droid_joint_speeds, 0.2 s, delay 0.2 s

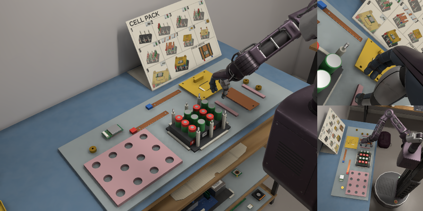R joints 115 40 -134 123 47 -56 100, 493 -130 960, 2 -2 -100, 100 1 2, 33, tips 13 16 105, 20 62 106, 5 62 105, -8 34 55, -18 33 50. Torso joints 677. Base. Camera -198 542 1708, 66 -39 -65, -54 -84 -4

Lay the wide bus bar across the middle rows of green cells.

[-0.07, 0.34, 0.05, -0.11, 0.20, 0.53, -1.09, 0.58, 0.000, 0.000, 0.000, 0.000, 0.000, 0.000, 0.000, 0.000, 0.000, 0.000, 0.000, 0.000, 0.000, 0.000, 0.000, -0.007, 0.000, 0.000, 0.00]
